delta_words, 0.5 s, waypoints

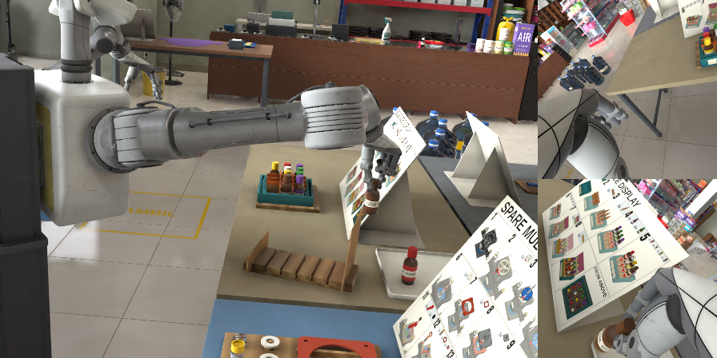R 293 467 1401, 1 100 0, 78 -1 63, 7, tips 16 34 134, 17 66 135, 7 48 69, -11 45 61. L -378 408 1942, 0 100 0, -79 0 -61, 104, tips 9 10 133, 25 -112 135, 7 -113 135, -11 -113 131. Base. Camera 655, 2 32 95, 100 -7 0

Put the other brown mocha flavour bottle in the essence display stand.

R left 81 up 15 away 96 ccw 1 close 7t501514496i502487496m500501499r499502499 L right 0 tipaway 0 B500500500
